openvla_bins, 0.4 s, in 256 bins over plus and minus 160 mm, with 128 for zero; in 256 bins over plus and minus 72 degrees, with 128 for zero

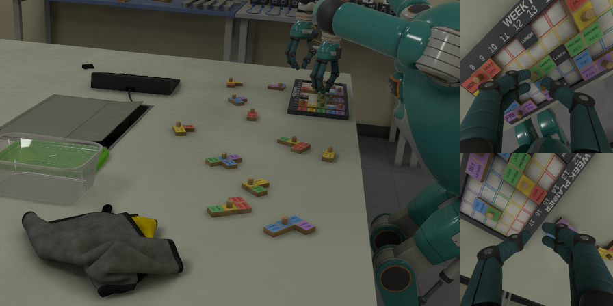R 236 -299 2077, -6 93 36, -88 12 -47, 16, tips 0 -17 146, 12 16 147, -12 16 147. L 296 -206 1935, -8 92 37, 75 -19 64, 16, tips 0 17 146, 12 -16 147, -12 -16 147. Base. Camera 539, 7 -93 -36

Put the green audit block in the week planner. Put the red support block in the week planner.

126 135 110 128 123 126 34 128 128 128 128 128 128 128 128 128 103 131 82 128 128 128 34 128 128 128 128 128 128 128 128 128 128 128 128
